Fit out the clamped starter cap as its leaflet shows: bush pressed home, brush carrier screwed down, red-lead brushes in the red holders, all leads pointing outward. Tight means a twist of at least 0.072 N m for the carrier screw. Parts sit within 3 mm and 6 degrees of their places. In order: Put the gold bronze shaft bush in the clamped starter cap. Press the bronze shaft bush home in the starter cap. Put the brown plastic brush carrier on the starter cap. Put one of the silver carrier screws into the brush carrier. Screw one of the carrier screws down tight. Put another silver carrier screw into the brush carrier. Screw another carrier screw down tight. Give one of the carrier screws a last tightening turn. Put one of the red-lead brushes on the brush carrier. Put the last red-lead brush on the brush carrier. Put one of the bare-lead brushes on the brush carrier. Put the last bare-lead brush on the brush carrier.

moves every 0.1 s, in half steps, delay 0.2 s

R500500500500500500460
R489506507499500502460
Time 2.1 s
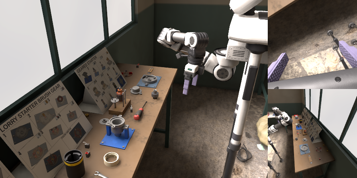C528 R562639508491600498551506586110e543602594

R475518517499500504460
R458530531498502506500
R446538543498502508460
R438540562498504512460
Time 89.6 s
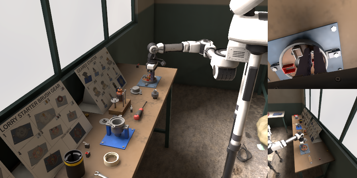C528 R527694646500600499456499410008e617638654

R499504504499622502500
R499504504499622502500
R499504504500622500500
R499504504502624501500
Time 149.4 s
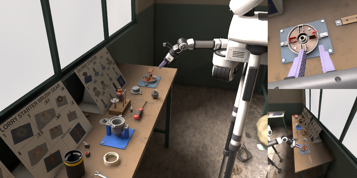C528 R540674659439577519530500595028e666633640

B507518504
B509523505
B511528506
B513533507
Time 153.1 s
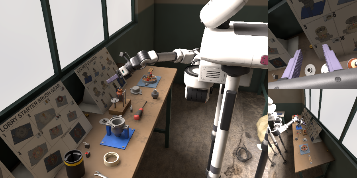C528 R460652556419558503524529593044e587632595

R468520384504506487500
R473526384507506485500
R475530384507506485500e349448446
R479536386509504486500e354452431
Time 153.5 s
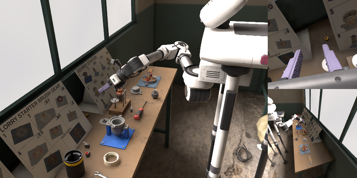C528 R452654531424564507529525592044e558621594

R483538385509504486500
R485542386509504486500e362492413
R489544387509504486500e366526408
R492548390508504488500e382528404
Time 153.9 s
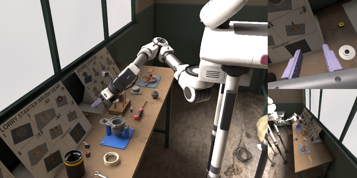C528 R448662507431571514535516592044e527611580

R493548394508502490500e400520395
R494544403508502494500
R497542413506502496500
R500538422505502497500e451504419
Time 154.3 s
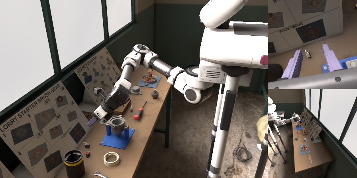C528 R446671484438576520538506592044e502615560

R501534433e464498425
R500528443503500499500
R500524454503500497500
R501514473
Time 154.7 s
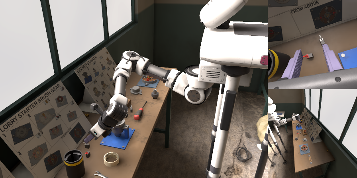C528 R446680468440576525540502592044e491617542

hold
hold
hold
hold
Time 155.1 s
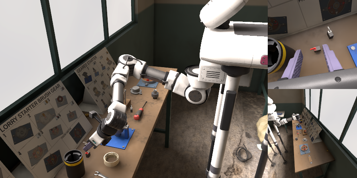C528 R446683461441577526540500592044e487618534

hold
hold
R499500502
hold
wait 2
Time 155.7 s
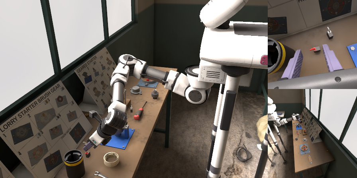C528 R446683462441577526540500592044e487618535

R503526505500494500500
R503550511500488500500
R500560513500490500500
R495554509500494500500
R492542506
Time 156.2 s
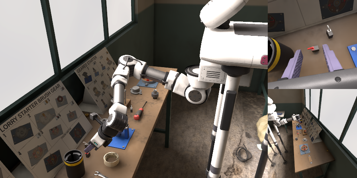C528 R446686462441577524537500593044e488621537

R491532503
R495518503
hold
hold
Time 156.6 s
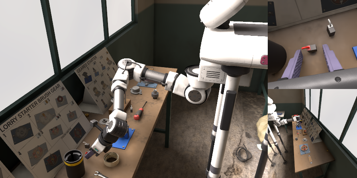C528 R444697464440577522534500594044e487625538

hold
R500500500500500500495
hold
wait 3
R500500500500500500495
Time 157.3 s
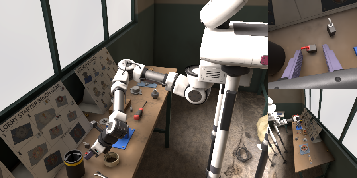C528 R444698464440577522534500594039e487626538

hold
R500500500500500500495
hold
R500500500500500500495
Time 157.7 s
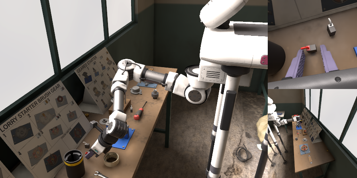C528 R444698464440577522534500594029e487626538

hold
R500500500500500500495
hold
R500500500500500500495
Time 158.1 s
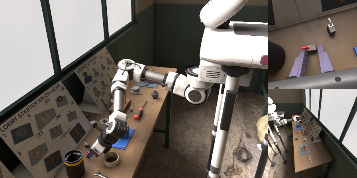C528 R444698464440577522534500594020e487626538

hold
R500500500500500500495
R502488501500500500504
R504466499
R506444508500502500500
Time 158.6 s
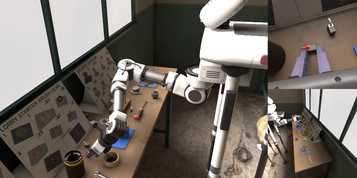C528 R444698464440577522534500594019e487626538

R506428525499506497500
R507418549495510496500
R507412574494516494500
R514418593496516494500
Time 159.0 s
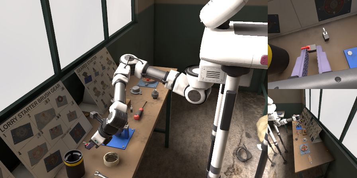C528 R446685468441578523536500593019e489620541

R520428606497512495500
R528440612497510497500
R535450619497510497500
R540460621
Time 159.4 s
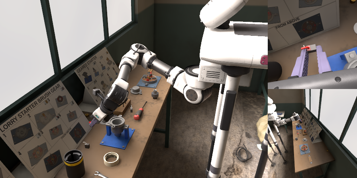C528 R448670485446580525544502590019e501612557

R544470622501504498500
R546478622
R548484623
R550488624503500499500
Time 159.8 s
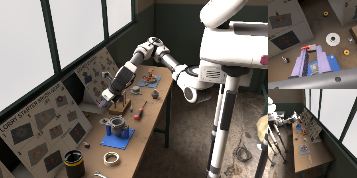C528 R458661513448581526548503587019e523610577

R552492624
R552496622503498499500
R553502621502498501500
R555504621502496501500
